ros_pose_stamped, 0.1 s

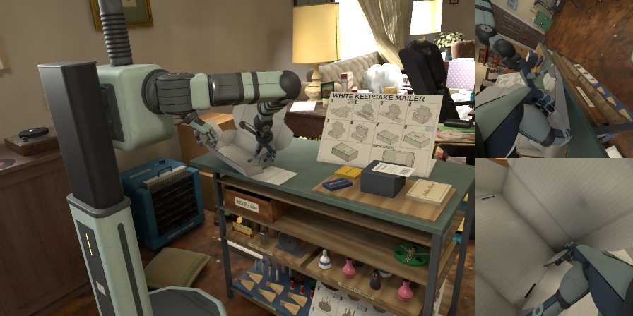R 511 -98 775, -24 36 -90, 97 3 -24, 81, tips 13 -24 96, 16 115 86, 7 76 102, -10 103 94. L 427 103 834, 24 6 -97, -21 98 1, 45, tips 12 -10 104, 17 -68 105, 3 -68 105, -11 -68 102. Base. Camera -503 -949 1283, 68 65 -35, 66 -74 -9
right_pose: {position: {x: 0.5109, y: -0.0982, z: 0.7752}, orientation: {x: -0.694, y: -0.685, z: -0.041, w: 0.216}}
right_gripper: {position: 0.0806}
right_thumb: {thumb_x: 0.0128, thumb_y: -0.0237, thumb_z: 0.0959}
right_index: {index_x: 0.0158, index_y: 0.1153, index_z: 0.0863}
right_middle: {middle_x: 0.0071, middle_y: 0.0759, middle_z: 0.1018}
right_ring: {ring_x: -0.0102, ring_y: 0.1034, ring_z: 0.0942}
left_pose: {position: {x: 0.4266, y: 0.1026, z: 0.8343}, orientation: {x: -0.105, y: 0.987, z: 0.019, w: 0.123}}
left_gripper: {position: 0.0454}
left_thumb: {thumb_x: 0.0124, thumb_y: -0.0098, thumb_z: 0.1043}
left_index: {index_x: 0.0174, index_y: -0.0680, index_z: 0.1050}
left_middle: {middle_x: 0.0032, middle_y: -0.0677, middle_z: 0.1051}
left_ring: {ring_x: -0.0108, ring_y: -0.0676, ring_z: 0.1019}
base: {forward: 0.0000, left: 0.0000, turn_left: 0.000}

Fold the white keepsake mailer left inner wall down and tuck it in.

right_pose: {position: {x: 0.5055, y: -0.0952, z: 0.7702}, orientation: {x: -0.694, y: -0.694, z: -0.002, w: 0.192}}
right_thumb: {thumb_x: 0.0129, thumb_y: -0.0233, thumb_z: 0.0956}
right_index: {index_x: 0.0078, index_y: 0.1083, index_z: 0.0913}
right_middle: {middle_x: 0.0101, middle_y: 0.0779, middle_z: 0.1028}
right_ring: {ring_x: -0.0102, ring_y: 0.1028, ring_z: 0.0945}
left_pose: {position: {x: 0.4267, y: 0.1022, z: 0.8341}, orientation: {x: -0.105, y: 0.987, z: 0.019, w: 0.123}}
left_gripper: {position: 0.0447}
left_thumb: {thumb_x: 0.0124, thumb_y: -0.0108, thumb_z: 0.1043}
left_index: {index_x: 0.0174, index_y: -0.0679, index_z: 0.1048}
left_middle: {middle_x: 0.0032, middle_y: -0.0672, middle_z: 0.1051}
left_ring: {ring_x: -0.0108, ring_y: -0.0678, ring_z: 0.1019}
base: {forward: 0.0000, left: -0.0001, turn_left: -0.001}
